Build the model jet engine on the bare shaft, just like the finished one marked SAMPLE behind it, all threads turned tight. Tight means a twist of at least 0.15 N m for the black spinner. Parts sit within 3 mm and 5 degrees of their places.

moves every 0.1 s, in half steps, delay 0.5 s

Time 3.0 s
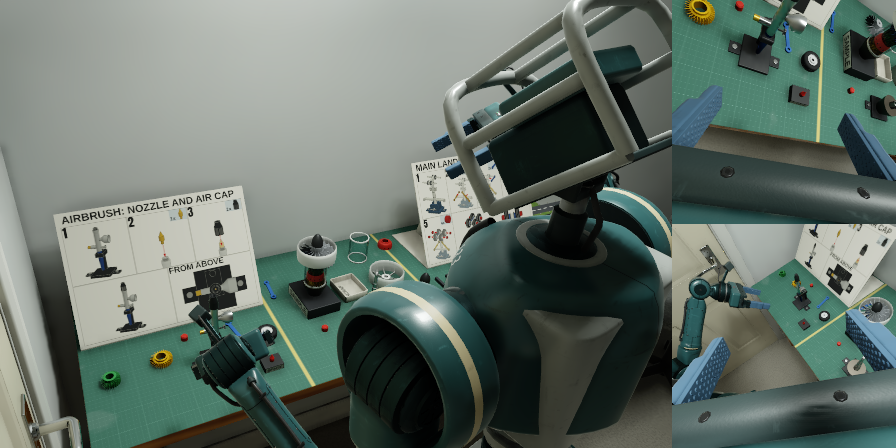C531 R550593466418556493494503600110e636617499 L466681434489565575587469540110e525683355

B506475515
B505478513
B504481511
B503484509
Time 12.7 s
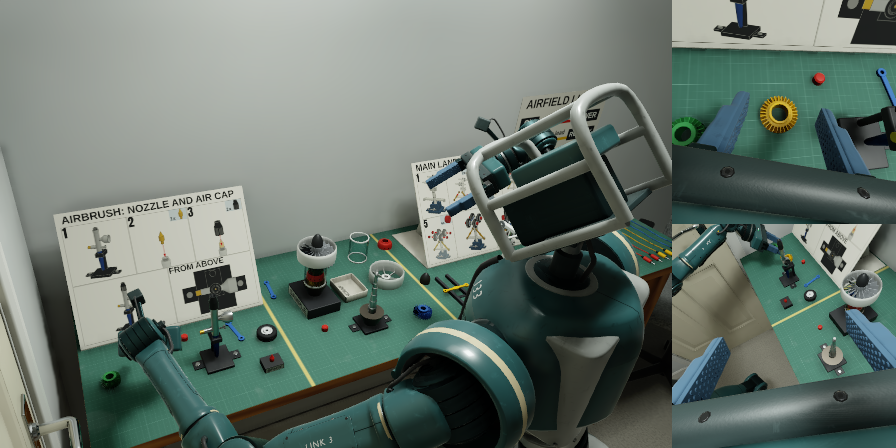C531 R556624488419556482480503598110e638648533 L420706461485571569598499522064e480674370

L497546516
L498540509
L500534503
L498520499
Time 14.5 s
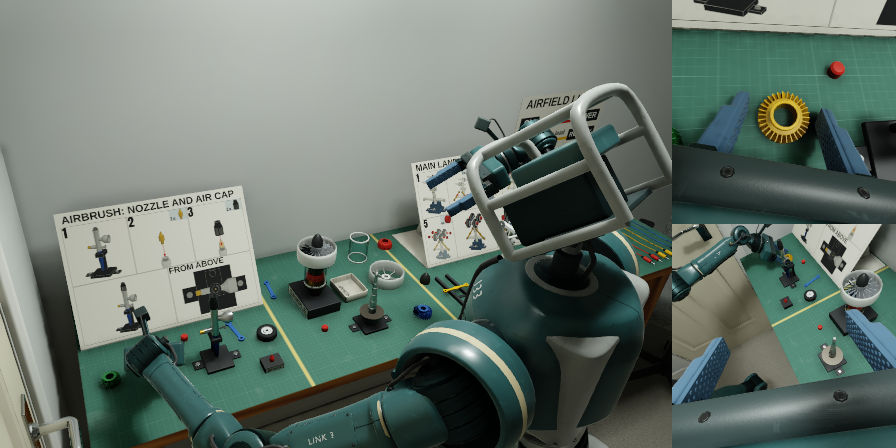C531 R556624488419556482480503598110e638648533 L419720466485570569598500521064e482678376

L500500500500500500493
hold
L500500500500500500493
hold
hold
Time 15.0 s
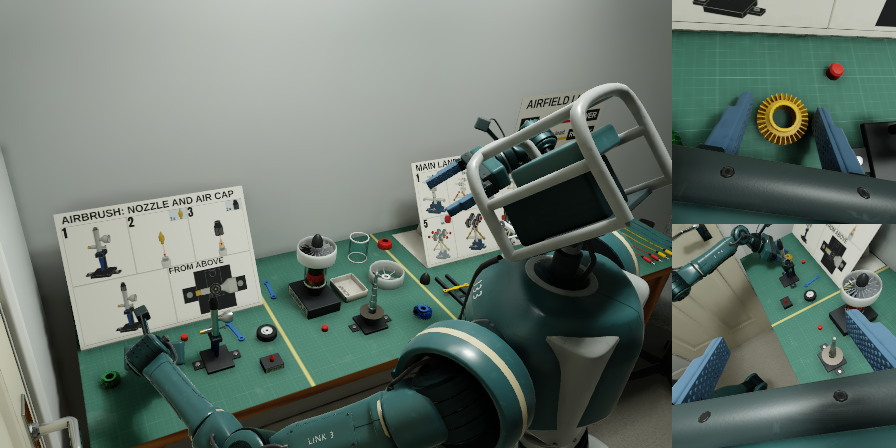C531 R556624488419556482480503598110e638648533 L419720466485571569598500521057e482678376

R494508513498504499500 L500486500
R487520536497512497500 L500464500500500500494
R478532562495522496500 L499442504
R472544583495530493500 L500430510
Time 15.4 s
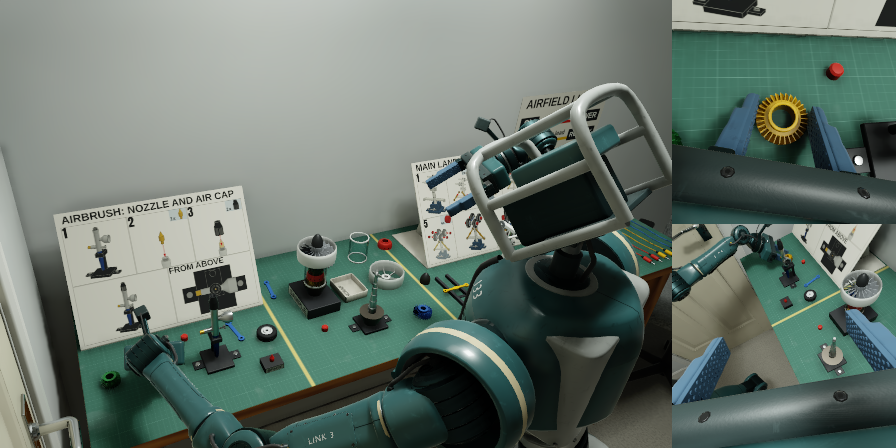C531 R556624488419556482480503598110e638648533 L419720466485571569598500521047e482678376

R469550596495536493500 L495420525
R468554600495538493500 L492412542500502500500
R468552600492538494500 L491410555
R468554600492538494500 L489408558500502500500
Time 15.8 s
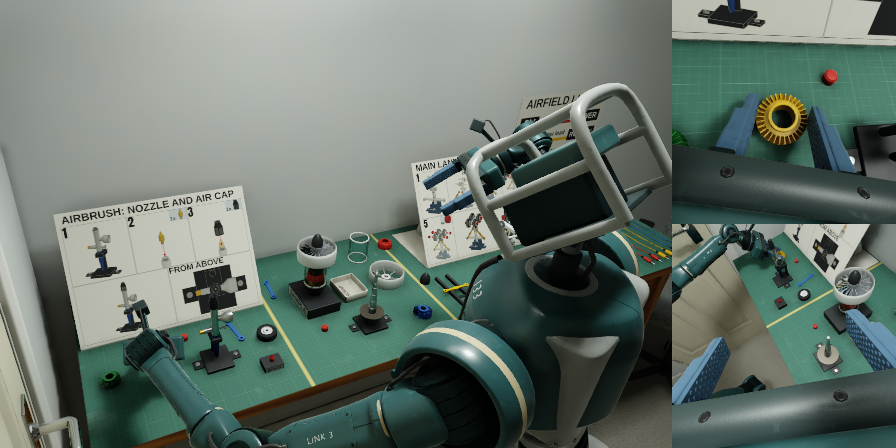C531 R555627493419557486486505599110e640649532 L419715466484571569598500522046e481677375

R468554600492538494500 L493410559
R469554598493538492500 L501410560500502500500
R469552598495538493500 L520416558500504500500
R469552598495538493500 L542422552500504500500e501470540
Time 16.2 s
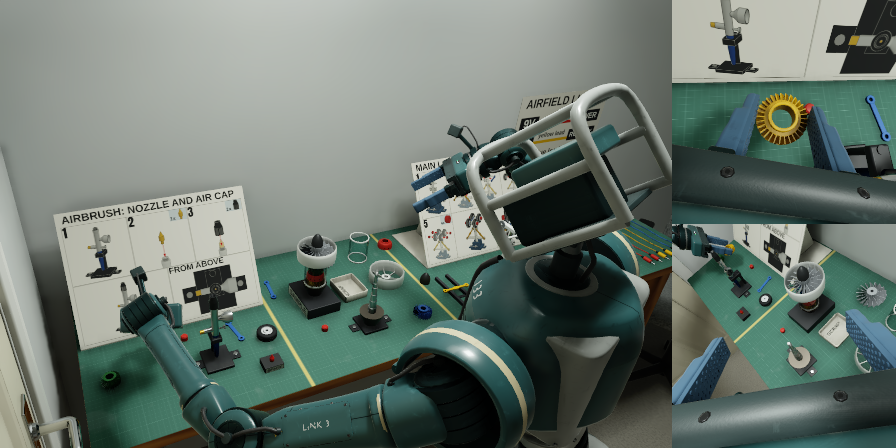C531 R547639515421562506515510598110e645654530 L418695474485571569598501521046e477668382

R472556595492540494500 L570440544500506500500
R477560595492542494500 L590460532500506500500
R486564594492546491500 L603482519500508500500
R492570592492548491500 L608498510500508500500
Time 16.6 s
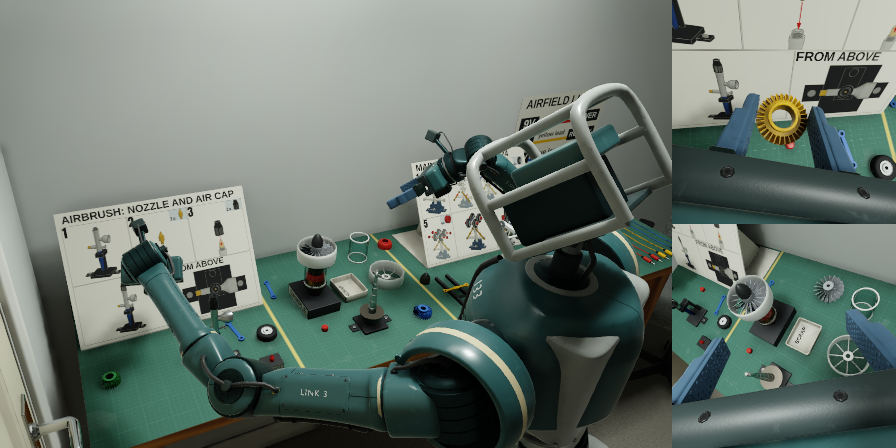C531 R541649534428566521538513592110e642656530 L417679485486571569598500519046e475658392

R499574587492552491500 L610508504500508497500
R508580579490554490500 L611512503500506497500
R514578571490554490500 L611512503498506499500
R520580565490556490500 L611514503498508499500e512532494
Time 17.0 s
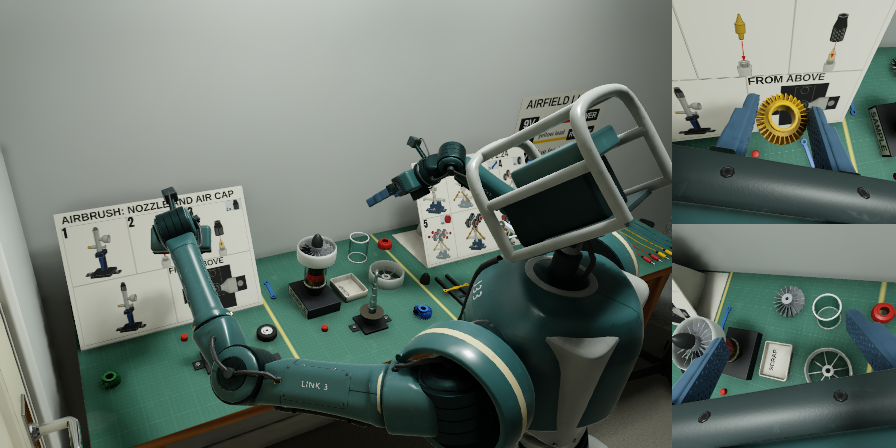C531 R536662554440571537563514576110e635660530 L433667493488571570599501516046e476656396

R523578557490556490500 L610512501498508499500e514532501
R527578553490556490500 L610512501498508499500
R529578547490554490500e458496497 L611512503500506500500
R529578547490554490500e456478503 L611512503500506500500
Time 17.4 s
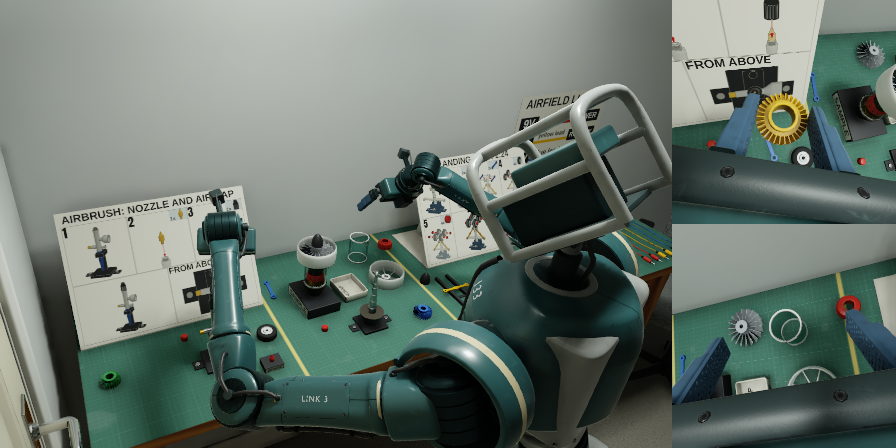C531 R537678571462578550587512547110e627664530 L456668494491571570599501512046e476663391

R527570543491550492500e455472505 L611510503498508499500
R522554533492540494500e457482499 L608512503498508499500
R512534520495524496500e467492496 L610510504500508500500
R504514508498510499500 L610510501500506500500
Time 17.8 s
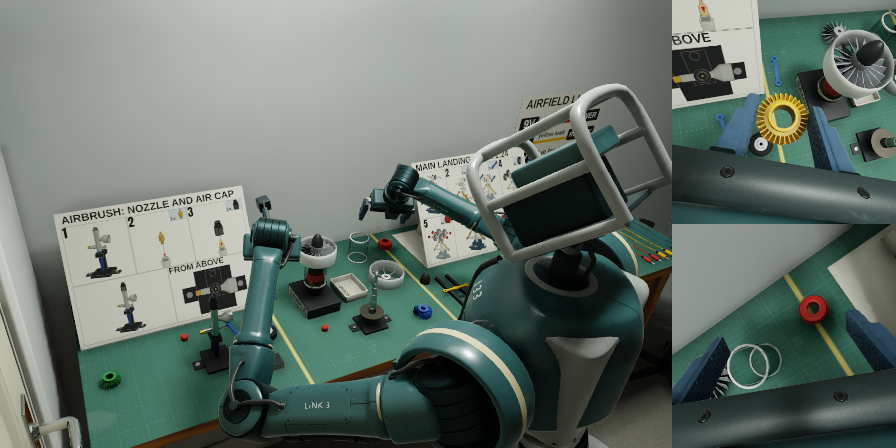C531 R543697585493584553600506504110e616667528 L482671494495571571600501506046e480670391

L610510501498506499500
L608510503498506499500
L596510503500506500500
L577508501500506500500
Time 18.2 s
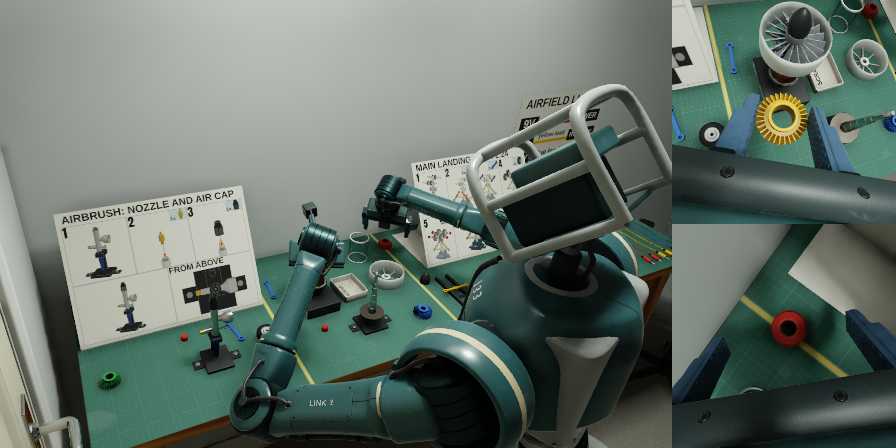C531 R548709592512587548597500475110e607663528 L505673495499571571600501501046e483674396

L548504501
R500500500
L503500500
hold
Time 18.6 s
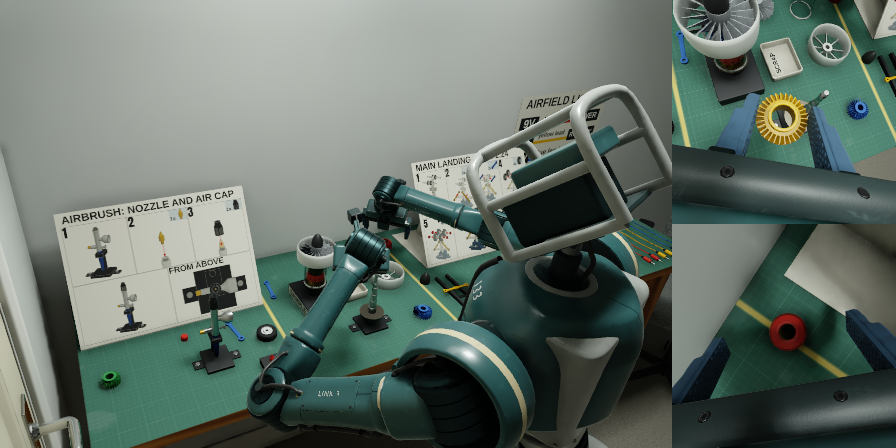C531 R548709592513587548597500474110e606663528 L525674495501571570600500498046e488676403

L500500500
L503502513
L504506534
L505508551
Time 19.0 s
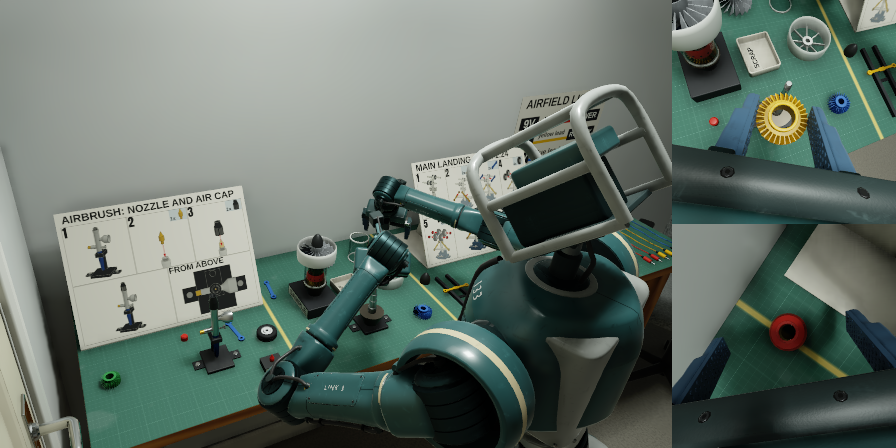C531 R548709592513587548597500474110e606663528 L534675495503571570600500496046e491677408

L506510553
L506512543
L504518524
L499528507
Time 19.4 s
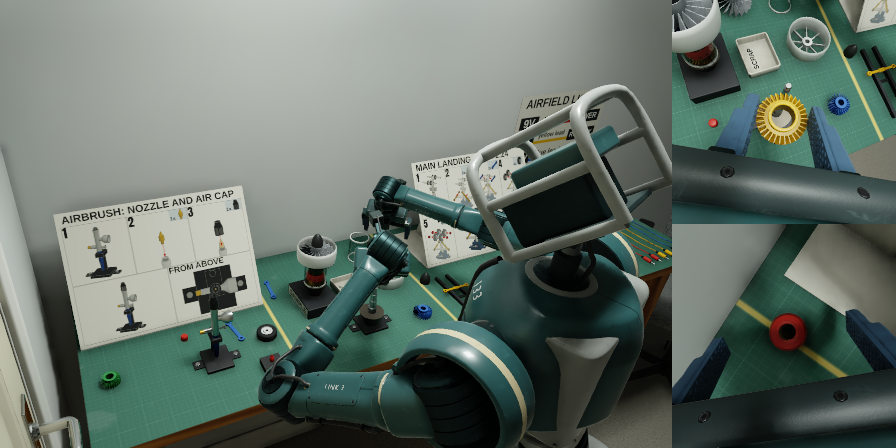C531 R548709592513587548597500474110e606663528 L534675497503571570600500496046e492677409

L499538502
L498554499
L500570500
L498580499
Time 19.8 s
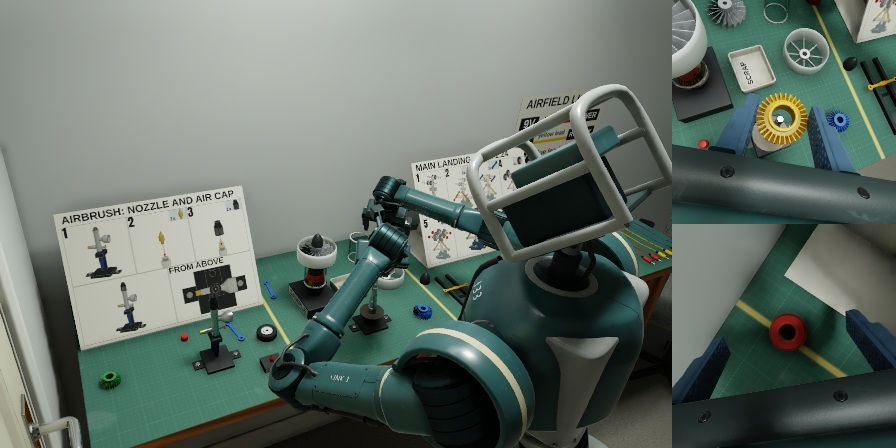C531 R548709592513587548597500474110e606663528 L535678506503571570600500496046e495676415

L500582500
L500574500
L500554500
L500538500
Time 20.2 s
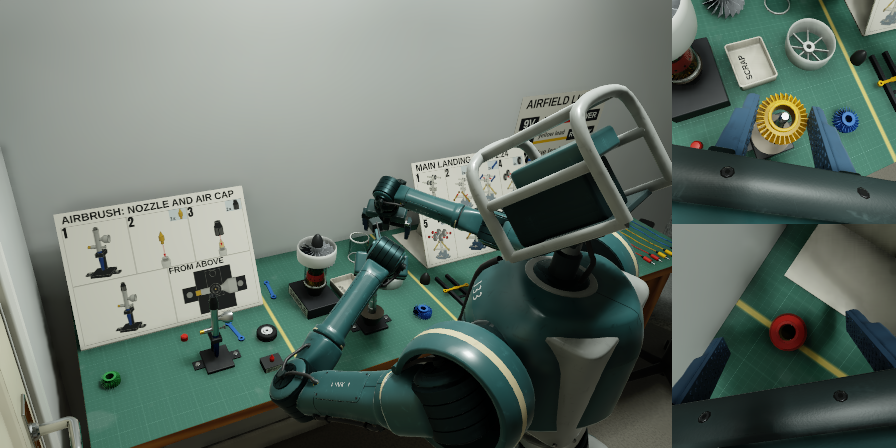C531 R548709592513587548597500474110e606663528 L535687507503571570600500496046e496680412

L499530502
L499528502
L499528502
L499530502
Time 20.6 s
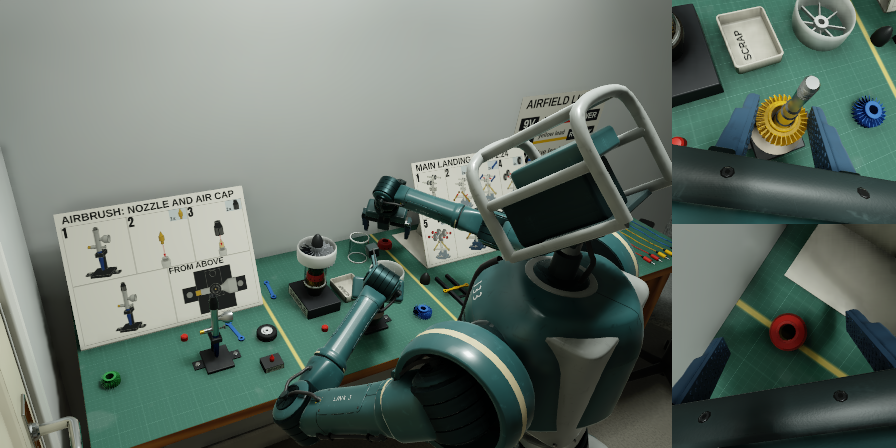C531 R548709592513587548597500474110e606663528 L535703507503571570600500496046e498686406

hold
hold
R500502500500500500460 L498512499497498500514
R500504503500500500460 L498508499
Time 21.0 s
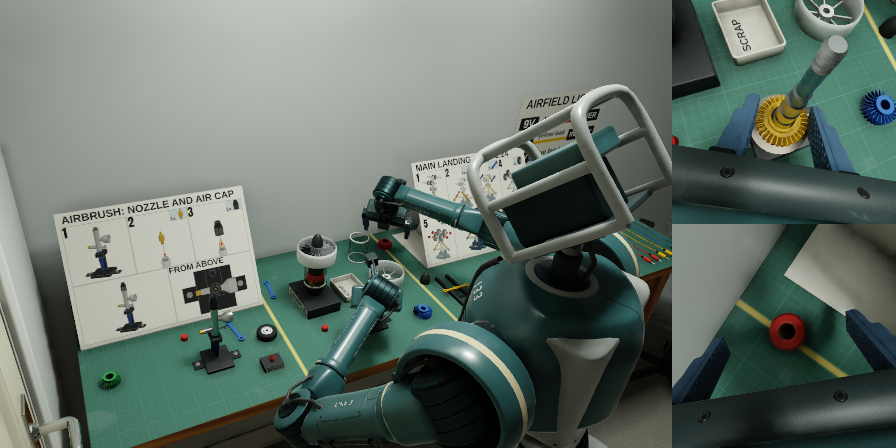C531 R548709592513587548597500474110e606663528 L535708507503570571600500495046e499689404

R502518510501500498460 L500498487
R503532515501500498460e493494499 L506486474
R504536514 L502468463
R501530508 L497458456
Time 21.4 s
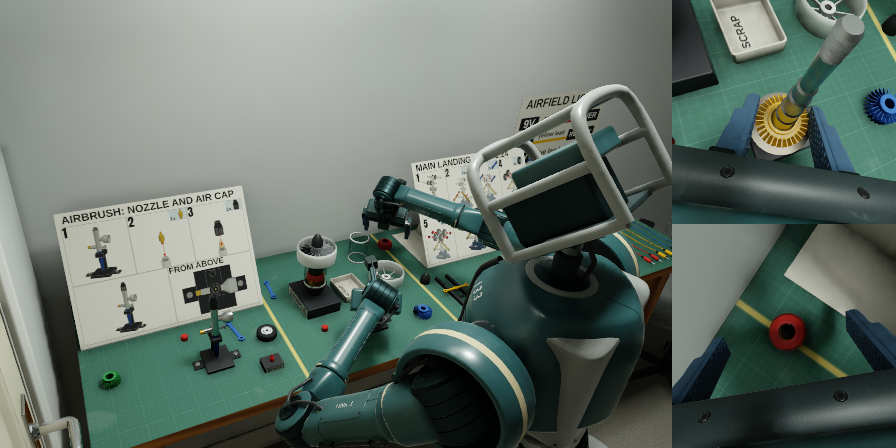C531 R548709592513587548597500474110e606663528 L535709507503570572600500495046e500690403

R500532503 L497464462
R502530501 L499474473
R500518500 L501486486
R500508500 L499496494
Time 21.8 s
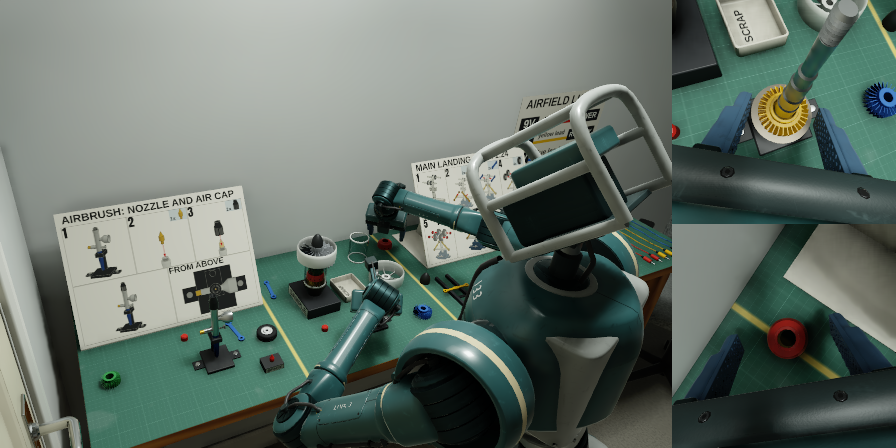C531 R549714594514586549597500474077e606663528 L535707503503571571600500496060e499690402

R500500500
hold
R500500500500500500493
hold
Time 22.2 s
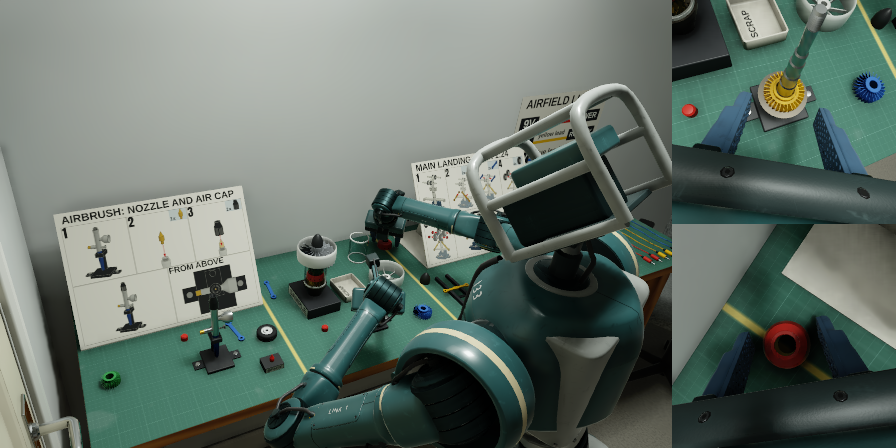C531 R549720595513586549597500474059e604664527 L535701496503571571600500496060e495688398

R500500500500500500493
R500500500500500500493
hold
R500500500500500500493
hold
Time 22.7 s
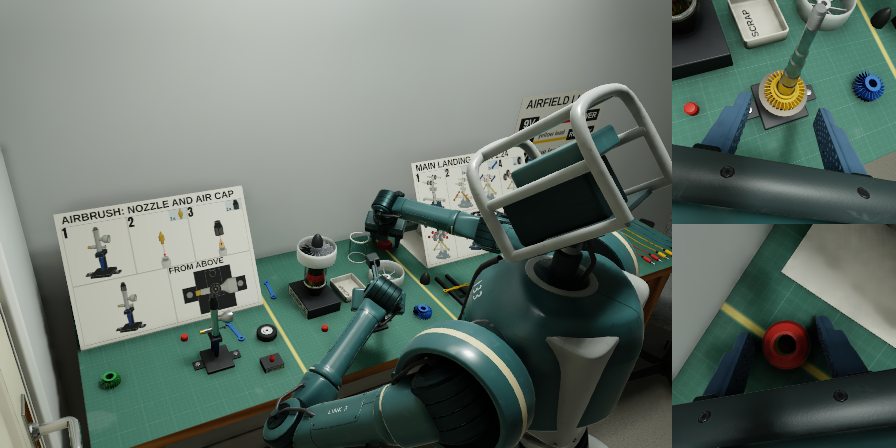C531 R549720595513586549597500474054e604664527 L535700496503571571600500496060e495688398

hold
R500496500 L497500497
R500476500500500500494 L478502482500494500500
R500452497 L452502464500488500500
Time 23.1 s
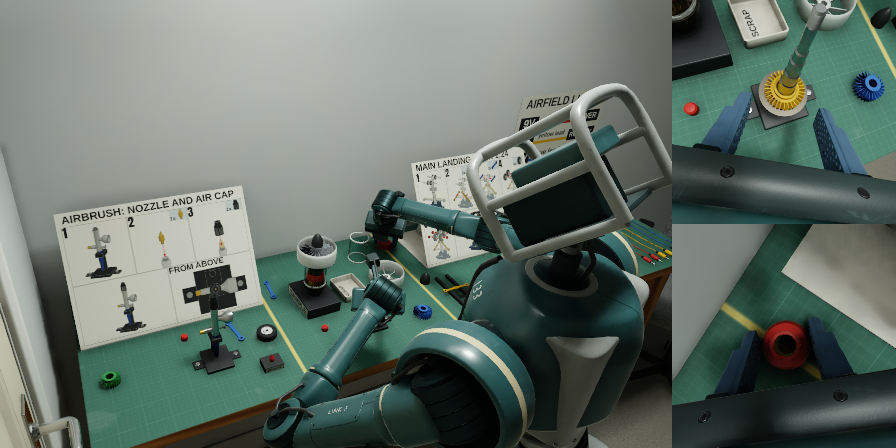C531 R549720595513586549597500474043e604664527 L535700496503571571600500496060e495688398

R500436487500494500500 L428502446500482500500
R499430473500488500500 L412502437500478500500
R498430452500476500500 L405504430500476500500
R496434429498464499500 L406504429500476500500
R497436415498458499500 L406504429500476500500
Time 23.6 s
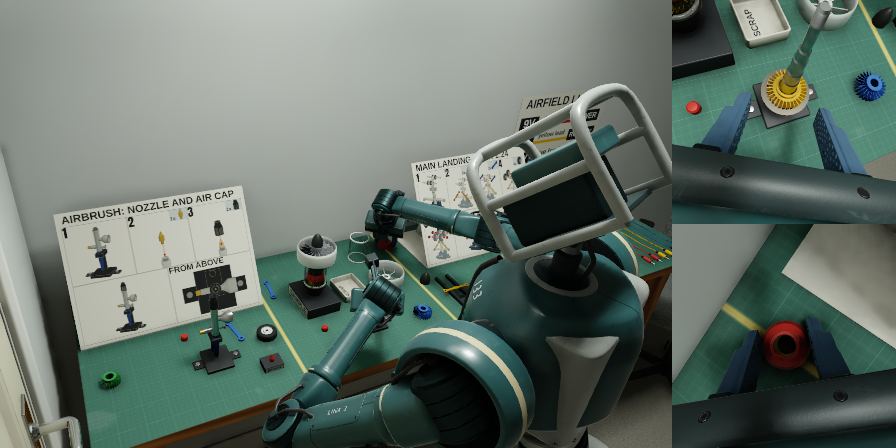C531 R549718595513586549597500474042e605664527 L533701495502571571600500498060e494688396

R497436412498458499500 L406504429500474500500
R497440412498458499500 L405504430500474500500
R495442411500456500500 L405504430500474500500
R493446407499454502500 L406504429500474500500
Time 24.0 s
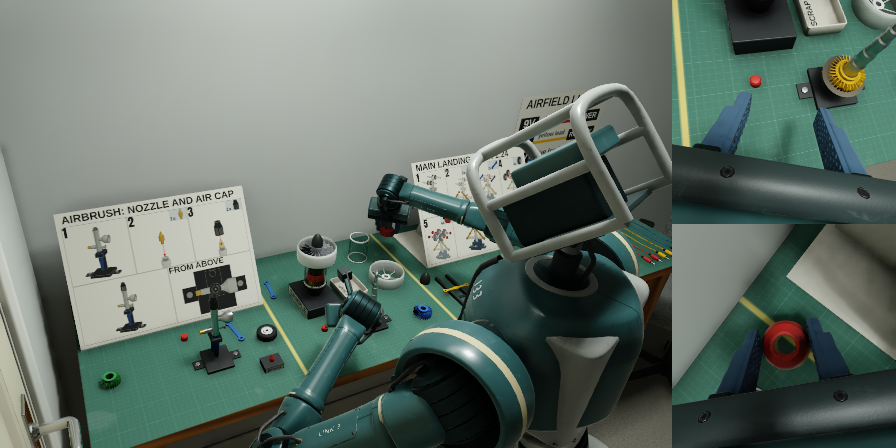C531 R548704589508586550599500483042e612660530 L516701482491571570599500513060e489687380

R494450403497454500500 L406504429499474502500
R494458400498452499500 L404504427499474502500e497450428
R494464397500450500500 L404504427500476500500
R495472393500450500500 L404502427500476500500
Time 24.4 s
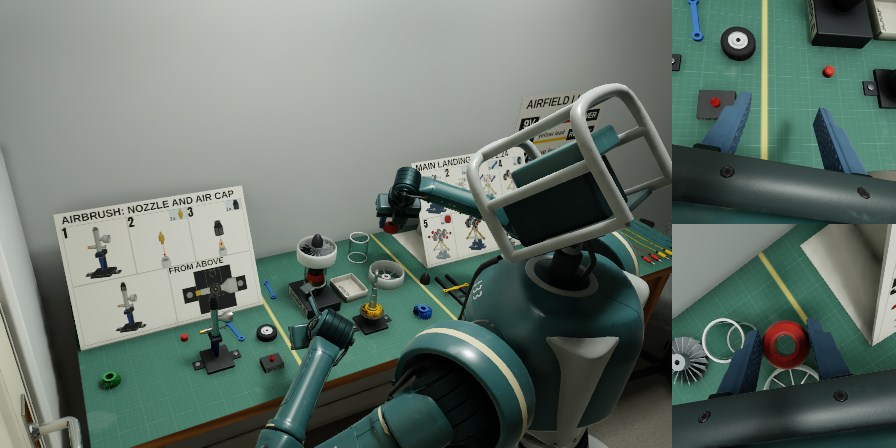C531 R548691571494586550599499514042e624658532 L496702467479571568595500530060e486683360

R494478390498448499500 L406502429500474500500
R494486390498448499500 L406504429500474500500
R494492387498446499500 L402504431500474500500
R494498387497448500500 L399504441500476500500
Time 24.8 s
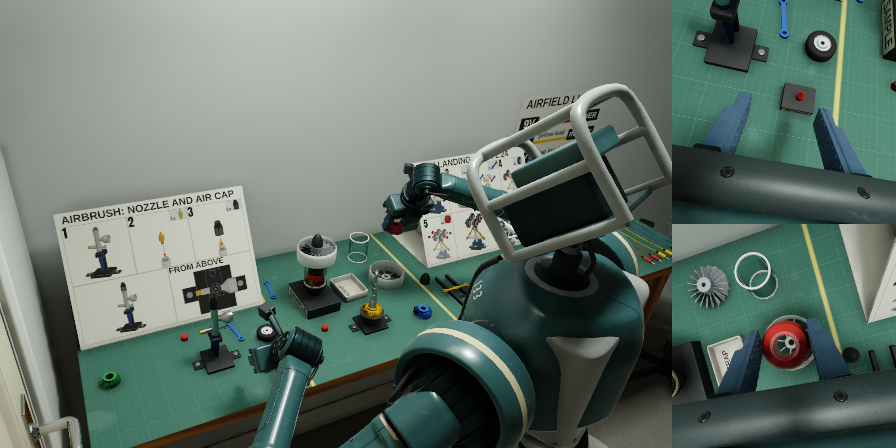C531 R546680551477586545589500545042e631655533 L476703452466571562588500547060e486674344

R493500391497450500500 L392506456500476500500
R495502411500458500500 L388508479500476500500
R499502435500468500500 L389510500500478500500e482530547
R501500464 L393510524499482502500
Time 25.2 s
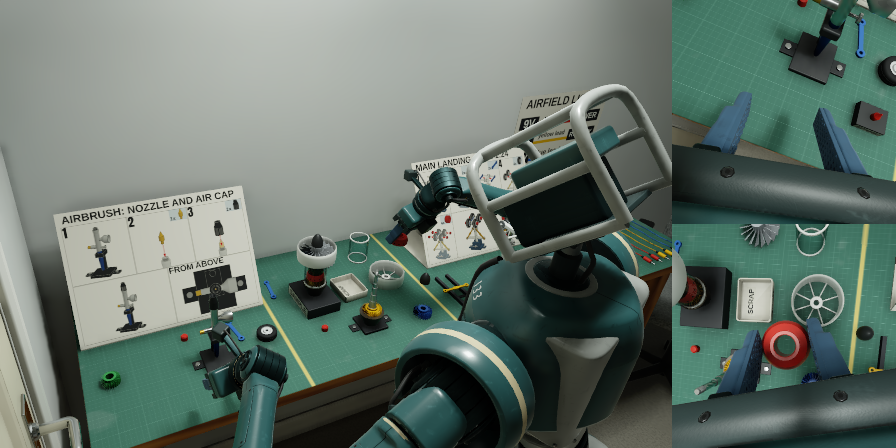C531 R546675528463586534567500575042e633654533 L455704437456571555578500563060e487663332

R500500487 L398510546499486502500
L407514564500488500500
R499500502500498500500 L418514570500490500500
L434510562499494502500
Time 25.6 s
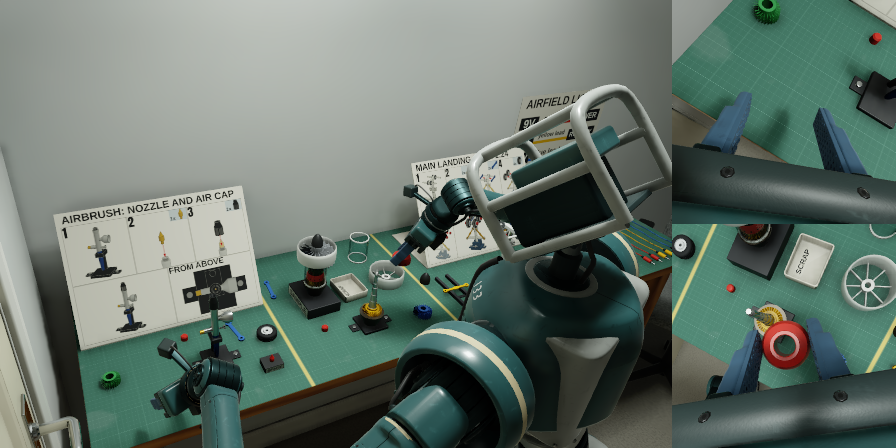C531 R545675507454587519537500593042e630655533 L433706428447571547566499575060e486662331

L452504549500496503500
L474502528
hold
hold
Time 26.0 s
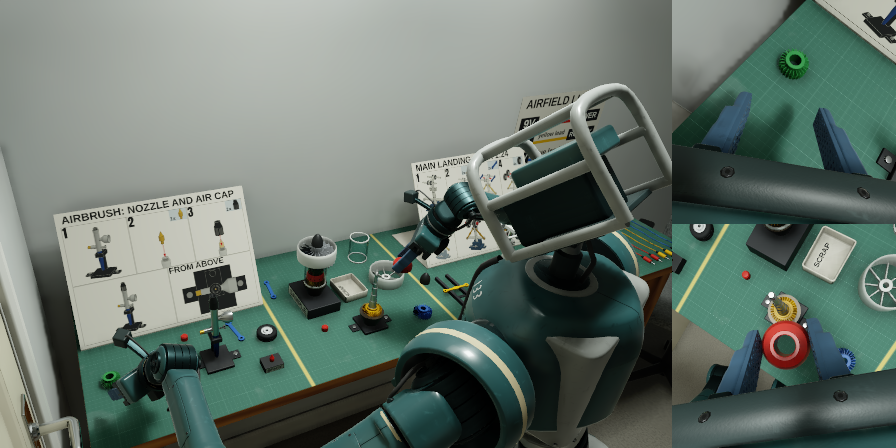C531 R545675502452587515530500595042e629655533 L409709438442572540556499583060e480671355

hold
R477504502
R454508506
R440508508
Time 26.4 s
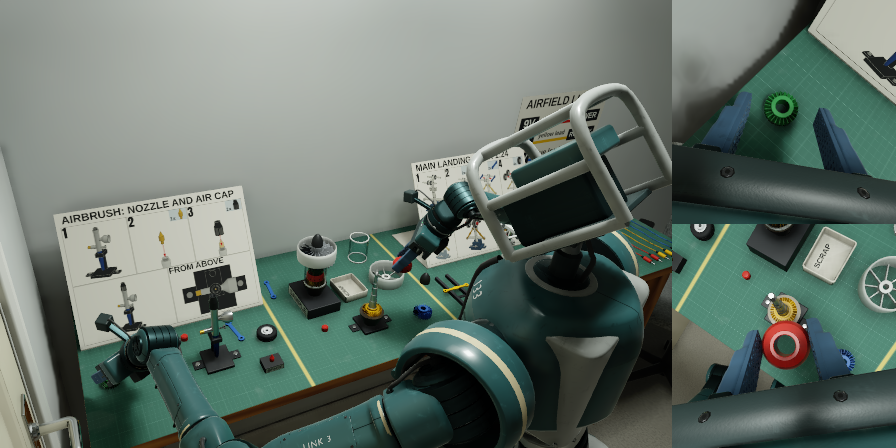C531 R545675502452587515530500596042e629655533 L400710446441571538554500584060e479672365

R441508509
R458514507
R479520504
R493526502
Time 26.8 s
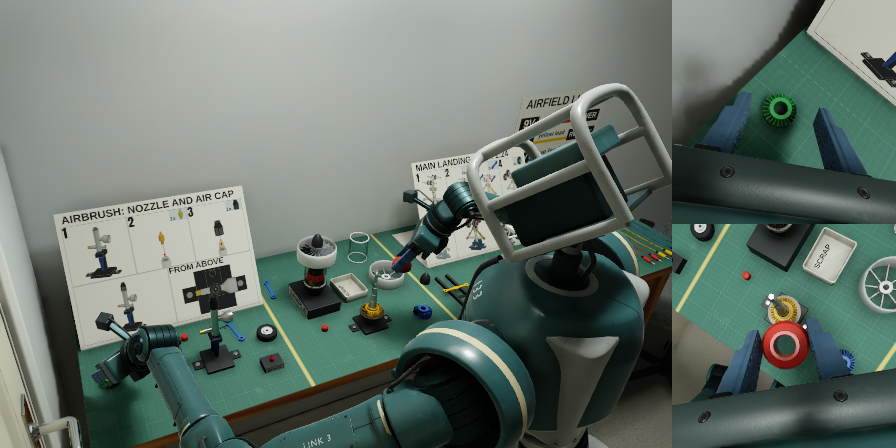C531 R542675502452587515530500596042e625656532 L401710446441571538554500584060e479672365

R499536502
R500554500
R500570500e521524494
R500576500e522524492
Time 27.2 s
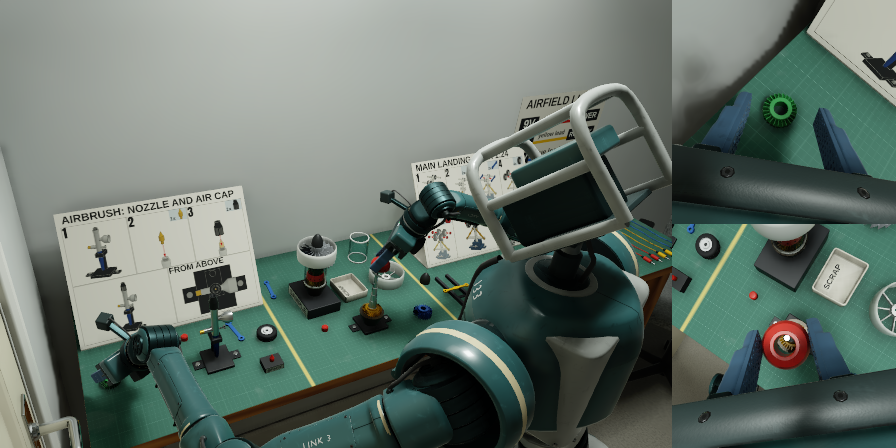C531 R532677504452587515530500596042e618658532 L400710446441571538554500584060e479672365

R500572500
R502556501
R502536501
R500526500
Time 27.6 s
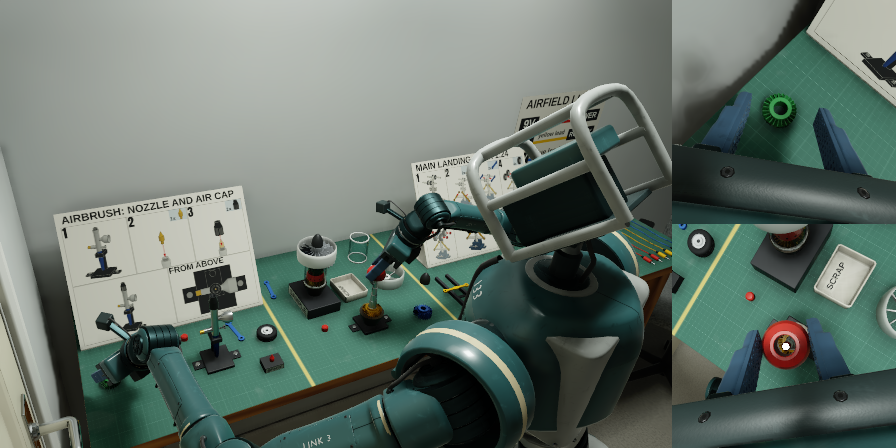C531 R531685504452587515530500596042e620662531 L401710446441571538554500584060e479672365

R500524500
R500524500
R499522502
R497514500
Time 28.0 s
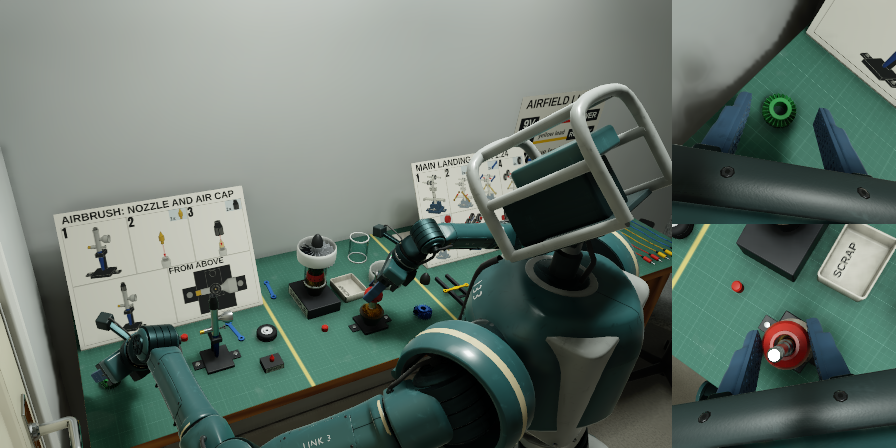C531 R531700504452587515529500596042e624667529 L400710446441571538554500584060e479672365

hold
R500508500
hold
R500508500498500499522 L500502500500500500496
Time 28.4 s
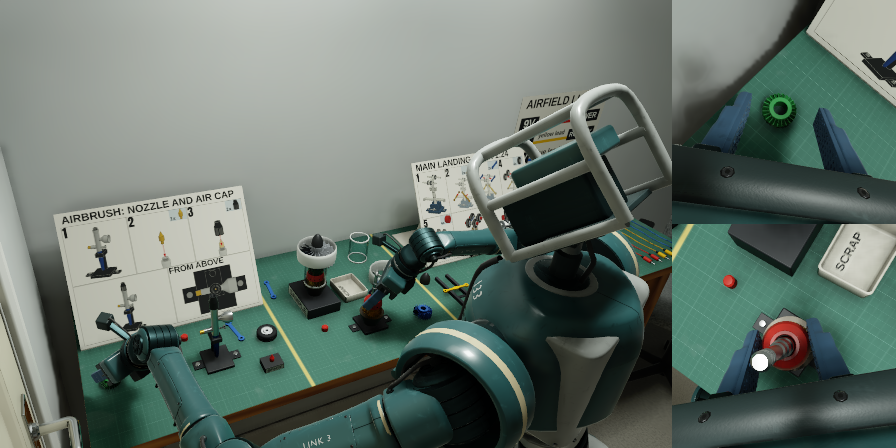C531 R531705504452587515529500596042e625669528 L401710446441571538554500584060e479672365

R498506499
R501500498 L497502500
R518478494 L488512506
R542466490 L480524512
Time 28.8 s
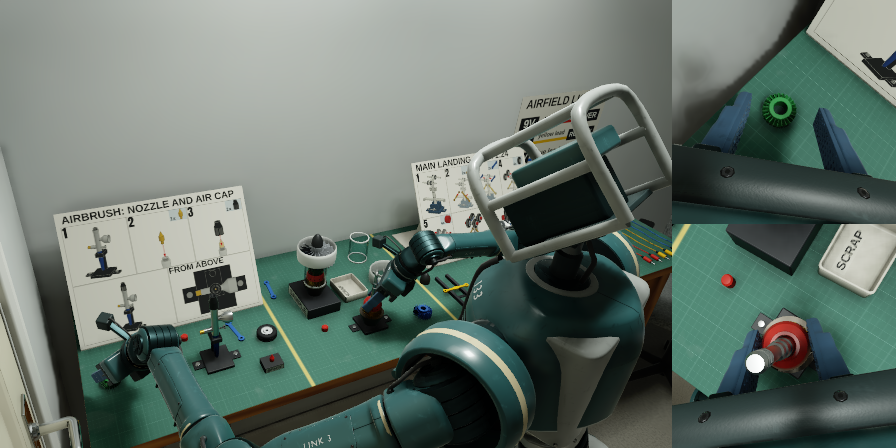C531 R531706504451586515530500596042e625669528 L401710446441571538554500584060e479672366

R563476492 L481532513
R578494502502502501500 L488532508
R589512521502502504500 L495530503
R591526538502500507500 L499528502
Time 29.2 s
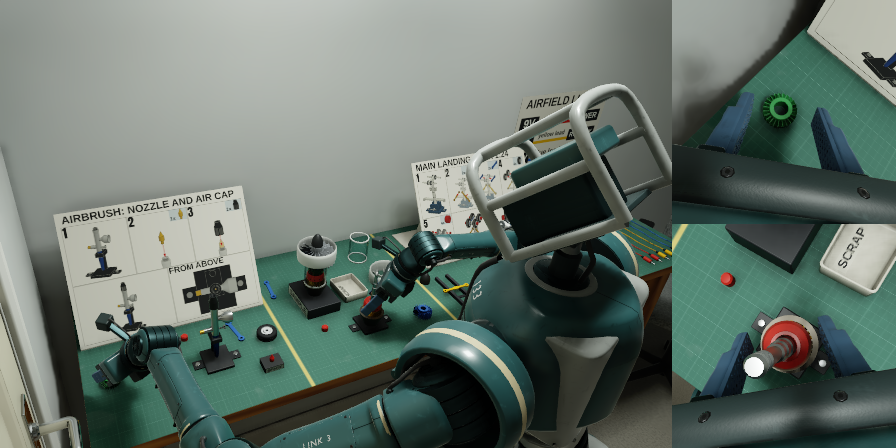C531 R532706504452587515530500596064e625669528 L400710446441571538554500584056e479672365

R590530547502498507500 L500518500
R589526546502500507500
R575518541
R557514528500500503500
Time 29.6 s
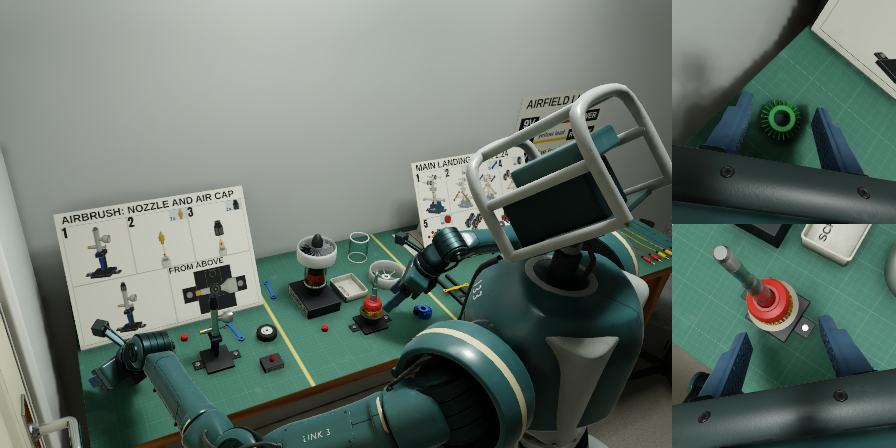C531 R546703503451586515530500595064e637665528 L397717449441571538554500584056e479673371

R529508516
R511504506
hold
hold
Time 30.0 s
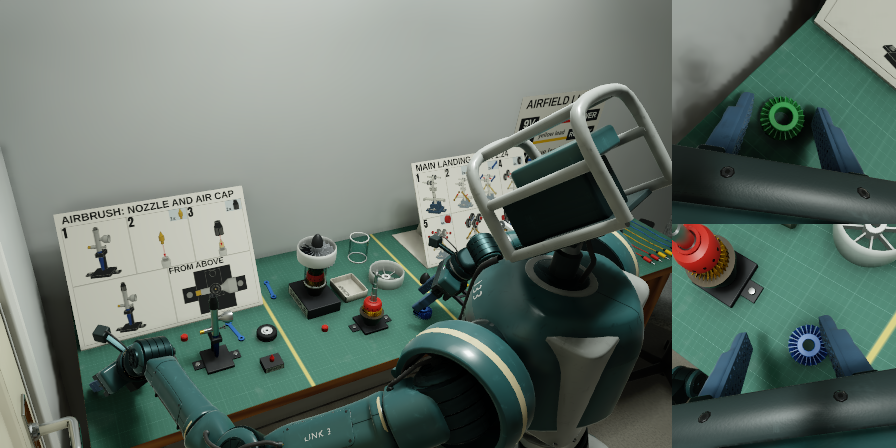C531 R565708513447583517531500595064e663651523 L397720449441571538554500584056e479674372

L501500498500500500493
R500500500502500501500
L500502500500500500493
R500500500 L499500502500500500493
L499500502500500500493
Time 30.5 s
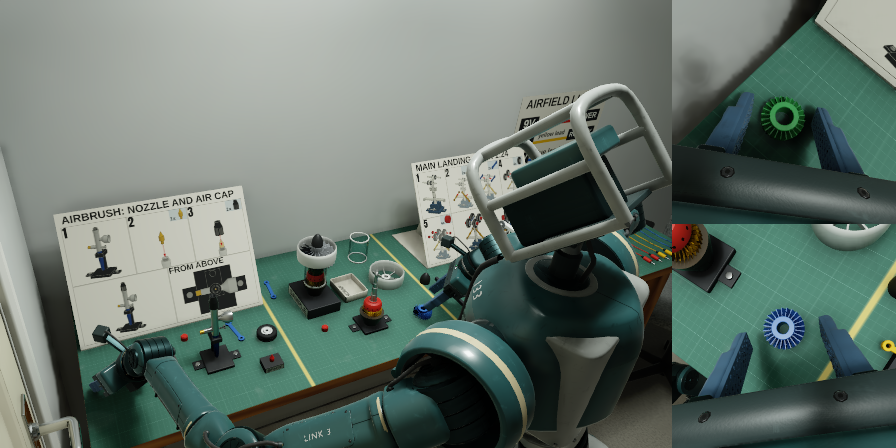C531 R570710515446583516530501595064e671642519 L397720449441571538554500584056e479674372

L500500500500500500493
hold
hold
L500496500498500499494
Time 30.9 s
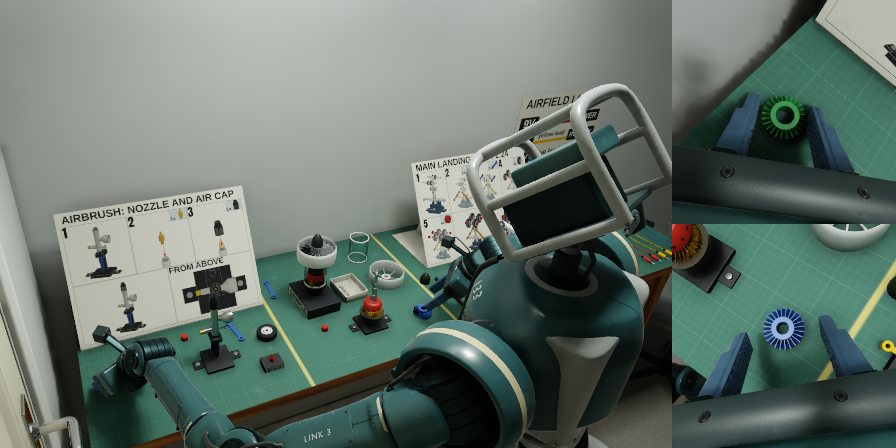C531 R570710515446582517530500595064e671642519 L397720449441571538554500584045e479674372

L500476500
L501450498
L510432498
L524424496500504500500
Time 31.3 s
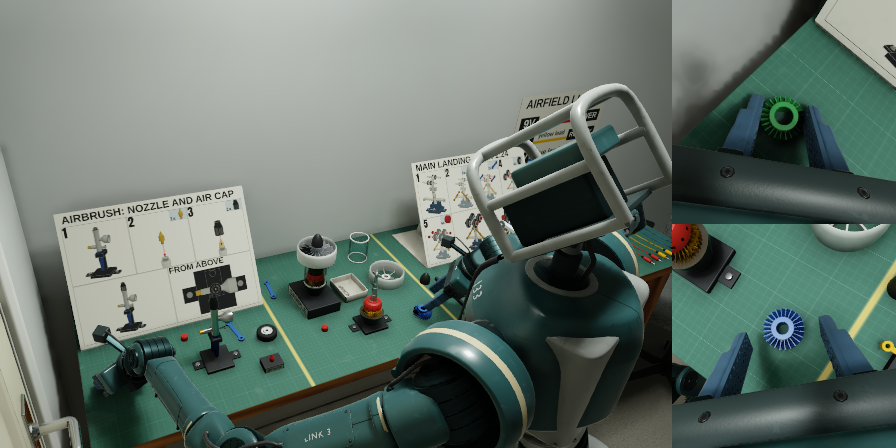C531 R570710515446582517530500595064e671642519 L397720449441571538554500584039e479674372

L544420490500508500500
L562418484500510500500
L572420481501512498500
L575420484501512498500
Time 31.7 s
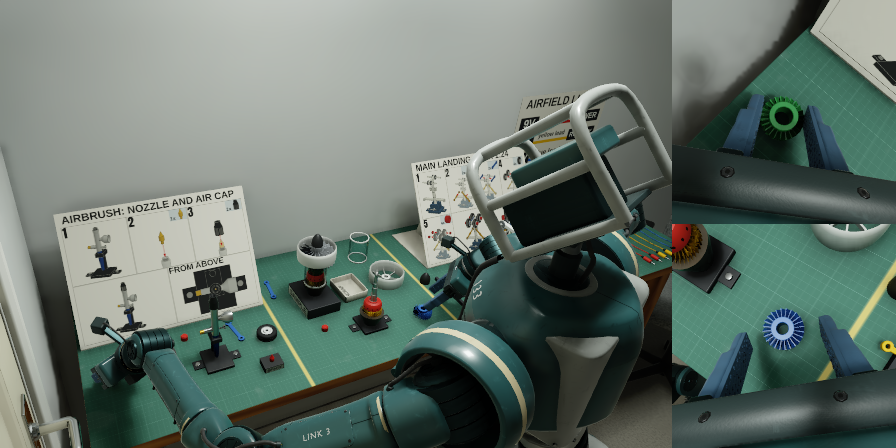C531 R570710515446582517530500595064e671642519 L397713448441571538554500584038e479673371

L581426489500514500500
L589436498498516499500
L597446507498518499500
L604456515500520500500
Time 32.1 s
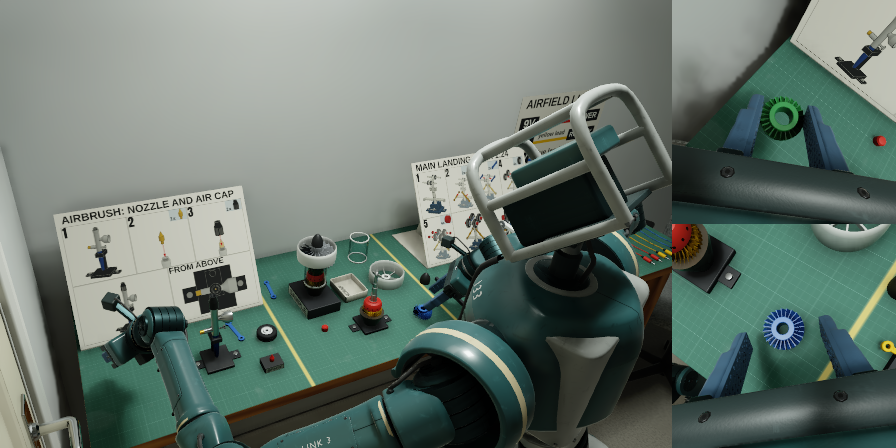C531 R570710515446582517530500595064e671642519 L407696446442571541558501581038e477668361

L606470522500522500500
L608482529500524497500
L609490534500524497500
L609496540501524498500
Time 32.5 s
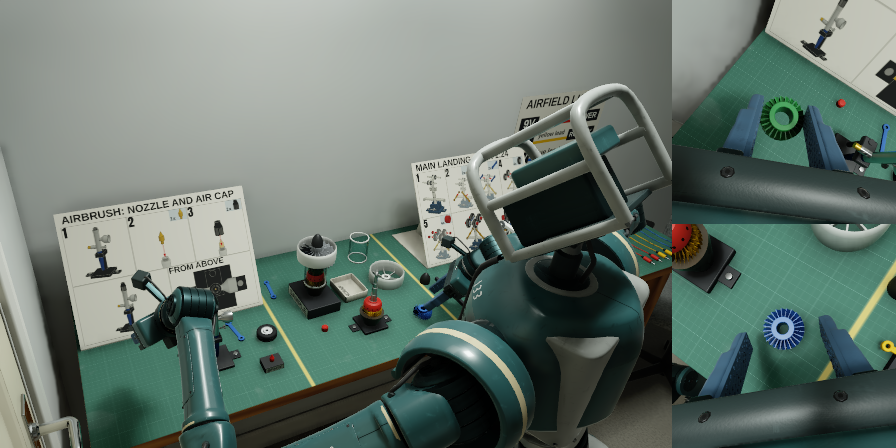C531 R570710515446582517530500595064e671642519 L424681444447571547566500575038e478663351

L611500541500526500500
L609502540498526499500e494510533
L609502540498524499500
L608502539500524500500
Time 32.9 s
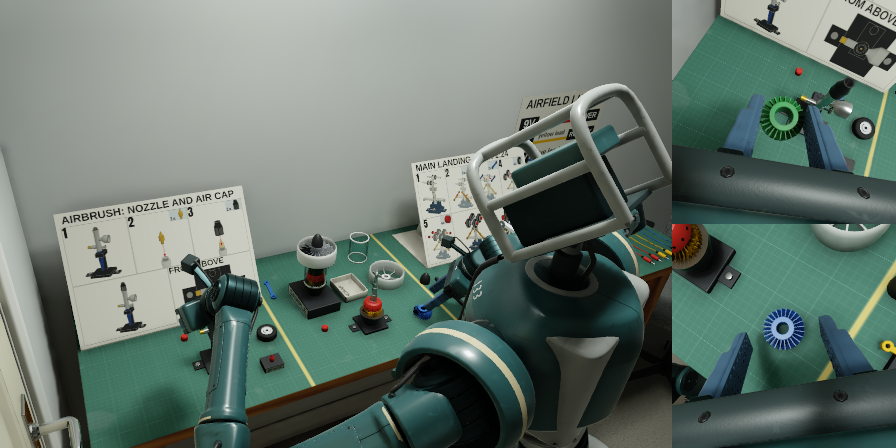C531 R570710515446582517530500595064e671642519 L447675448455571554577500563038e478662348

L609500540500524500500
L608500539500524500500
L607502540500524500500
L605502542500524500500
